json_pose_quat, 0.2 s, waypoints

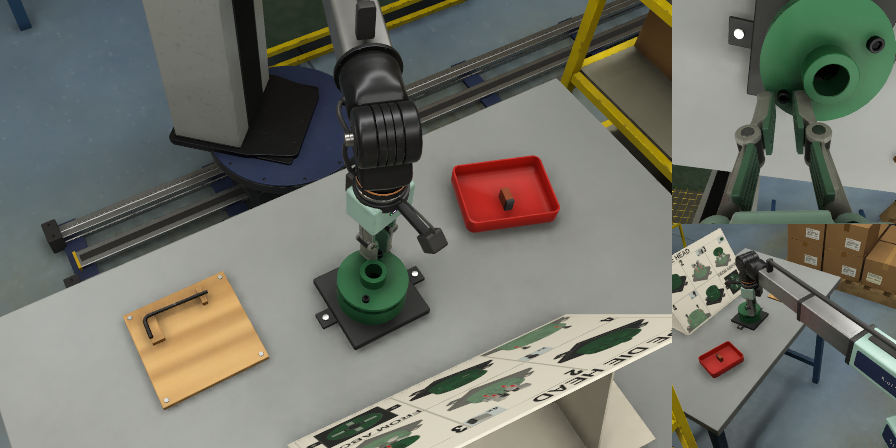R 384 -772 73, 0 0 -100, -55 -84 0, 14. Base. Camera 461 -1328 944, -13 55 -83, 97 24 1
{"arm": {"position": [0.384, -0.772, 0.073], "rotation": [0.002, -0.958, 0.285, -0.001], "gripper": 0.014}, "base": [0.000, 0.000, 0.000]}

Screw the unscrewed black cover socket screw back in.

{"arm": {"rotation": [0.001, -0.933, 0.360, -0.001], "gripper": 0.000}}
